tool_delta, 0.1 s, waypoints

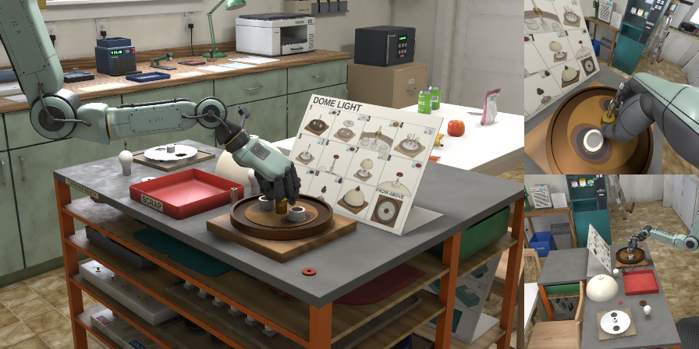R 40 517 1390, 19 94 29, 83 0 -56, 23, tips 19 27 148, 20 85 150, 8 53 89, -13 48 79. Base. Camera 606, 0 31 95, 100 1 0

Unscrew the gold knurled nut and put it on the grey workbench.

R500499502484500544501t500500500i500500500m500500500r500500499 B500500500
